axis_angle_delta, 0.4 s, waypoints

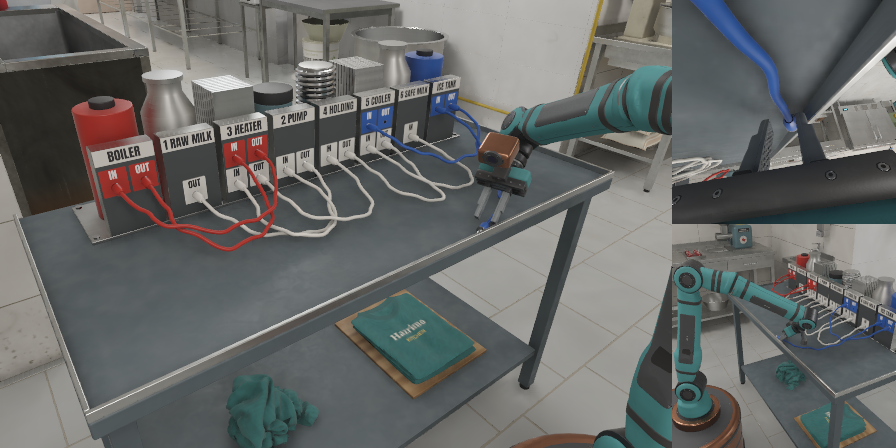R 557 77 23, -47 54 -70, -75 -66 0, 28. Camera -304 639 568, 84 -21 -51, -23 -97 2

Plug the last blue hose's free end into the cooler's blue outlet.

position: 1.2 1.1 -0.8; rotation: -0.25 0.40 0.88 0.3
